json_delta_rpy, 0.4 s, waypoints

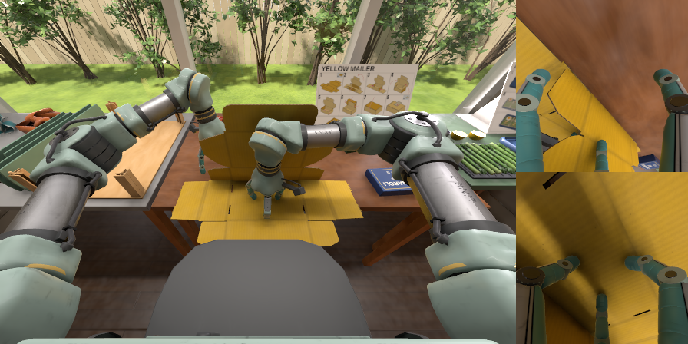R 411 -25 763, 1 1 -100, -50 87 0, 69, tips 0 -43 147, 37 21 146, -37 21 147. L 552 118 814, -12 -22 -97, 99 -1 -12, 142, tips 0 82 146, 71 -41 147, -72 -42 146. Base. Head 0 46. Camera 104 0 1219, 69 0 -72, 0 -100 0

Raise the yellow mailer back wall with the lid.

{"right": {"position": {"x": -1.0, "y": -1.5, "z": -14.3}, "rotation": {"roll": -0.4, "pitch": 0.3, "yaw": 0.5}, "grip": 0.53, "thumb": {"thumb_x": 0.0, "thumb_y": -0.1, "thumb_z": -1.1}, "index": {"index_x": 4.6, "index_y": 2.3, "index_z": 2.0}, "middle": {"middle_x": -3.7, "middle_y": 4.5, "middle_z": 1.9}}, "left": {"position": {"x": -41.6, "y": -3.9, "z": -14.9}, "rotation": {"roll": 5.7, "pitch": -3.1, "yaw": -2.0}, "thumb": {"thumb_x": 0.0, "thumb_y": 0.1, "thumb_z": 0.0}, "index": {"index_x": 0.1, "index_y": -0.1, "index_z": 0.0}, "middle": {"middle_x": 1.2, "middle_y": -1.4, "middle_z": 0.3}}, "base": {"forward": -0.2, "left": 0.6, "turn_left": 0.0}}
